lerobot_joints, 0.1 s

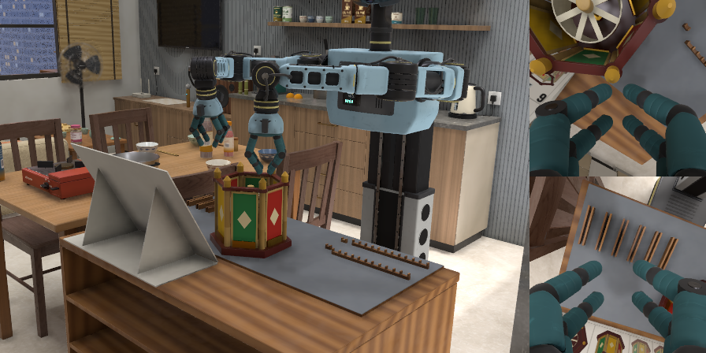R joints 88 74 -84 109 93 -103 -74, 405 -355 238, -16 -6 -99, -34 94 0, 29, tips 18 -23 131, 19 22 131, -19 23 131, -19 -23 131. L joints 94 6 -91 58 93 -92 2, 560 15 247, 1 1 -100, -64 77 0, 10, tips 19 13 131, 19 -13 131, -19 -13 131, -19 13 131. Torso joints 789. Base. Camera 1582 962 590, -71 -66 -25, -68 73 2
{"right_j1.pos": 87.5, "right_j2.pos": 74.1, "right_j3.pos": -83.7, "right_j4.pos": 109.3, "right_j5.pos": 93.2, "right_j6.pos": -103.3, "right_j7.pos": -74.1, "right_grip.pos": 26, "right_thumb_x.pos": 18.4, "right_thumb_y.pos": -22.6, "right_thumb_z.pos": 130.7, "right_index_x.pos": 18.6, "right_index_y.pos": 22.5, "right_index_z.pos": 131.0, "right_middle_x.pos": -18.6, "right_middle_y.pos": 22.8, "right_middle_z.pos": 131.2, "right_ring_x.pos": -18.6, "right_ring_y.pos": -22.9, "right_ring_z.pos": 131.2, "left_j1.pos": 94.5, "left_j2.pos": 6.1, "left_j3.pos": -91.3, "left_j4.pos": 58.2, "left_j5.pos": 93.3, "left_j6.pos": -91.5, "left_j7.pos": 1.9, "left_grip.pos": 9, "left_thumb_x.pos": 18.6, "left_thumb_y.pos": 12.6, "left_thumb_z.pos": 130.6, "left_index_x.pos": 18.6, "left_index_y.pos": -13.3, "left_index_z.pos": 130.8, "left_middle_x.pos": -18.6, "left_middle_y.pos": -12.8, "left_middle_z.pos": 131.2, "left_ring_x.pos": -18.6, "left_ring_y.pos": 13.1, "left_ring_z.pos": 131.1, "t1.pos": 789.2, "forward.pos": 0.0, "left.pos": 0.0, "turn_left.pos": 0.0}

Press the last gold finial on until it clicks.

{"right_j1.pos": 87.5, "right_j2.pos": 73.9, "right_j3.pos": -83.7, "right_j4.pos": 109.2, "right_j5.pos": 93.2, "right_j6.pos": -103.3, "right_j7.pos": -74.1, "right_grip.pos": 26, "right_thumb_x.pos": 18.4, "right_thumb_y.pos": -22.6, "right_thumb_z.pos": 130.6, "right_index_x.pos": 18.6, "right_index_y.pos": 21.7, "right_index_z.pos": 130.8, "right_middle_x.pos": -18.6, "right_middle_y.pos": 23.2, "right_middle_z.pos": 131.2, "right_ring_x.pos": -18.6, "right_ring_y.pos": -23.3, "right_ring_z.pos": 131.2, "left_j1.pos": 97.2, "left_j2.pos": 16.2, "left_j3.pos": -92.7, "left_j4.pos": 74.8, "left_j5.pos": 92.1, "left_j6.pos": -91.9, "left_j7.pos": 8.2, "left_grip.pos": 52, "left_thumb_x.pos": 18.6, "left_thumb_y.pos": 37.8, "left_thumb_z.pos": 131.4, "left_index_x.pos": 18.6, "left_index_y.pos": -37.9, "left_index_z.pos": 131.3, "left_middle_x.pos": -18.6, "left_middle_y.pos": -38.3, "left_middle_z.pos": 131.1, "left_ring_x.pos": -18.6, "left_ring_y.pos": 37.7, "left_ring_z.pos": 131.0, "t1.pos": 789.2, "forward.pos": -0.2, "left.pos": -0.1, "turn_left.pos": 0.0}
